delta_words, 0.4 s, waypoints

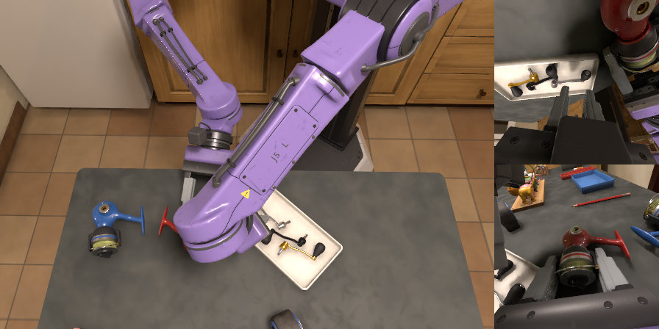R -83 690 285, -14 39 -91, -99 0 15, 56. L 13 647 267, 28 86 43, -58 -21 79, 24. Camera 713, 0 87 49, 100 0 0

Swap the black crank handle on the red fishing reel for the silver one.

R right 0 tipaway 0 close 10 L left 9 down 7 away 15 tipaway 6 cw 8 tipleft 2
